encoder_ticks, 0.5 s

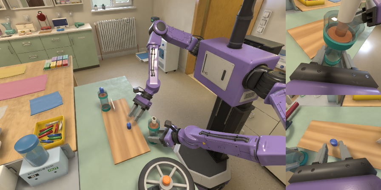R joints 120 16 36 108 14 37 110, 588 -34 67, 70 33 -63, 43 -90 0, 38. L joints 94 59 54 118 -17 13 93, 520 102 41, 57 -66 -48, -76 -65 0, 49. Torso joints 721. Base. Camera 707 544 658, -24 -76 -60, -94 33 -4
3413,2232,2460,3279,2208,2464,3296,38,3123,2716,2660,3389,1850,2196,3105,49,721,0,0,2048

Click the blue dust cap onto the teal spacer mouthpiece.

3338,2195,2470,3177,2205,2439,3297,52,3120,2714,2661,3387,1849,2197,3105,40,721,0,0,2048
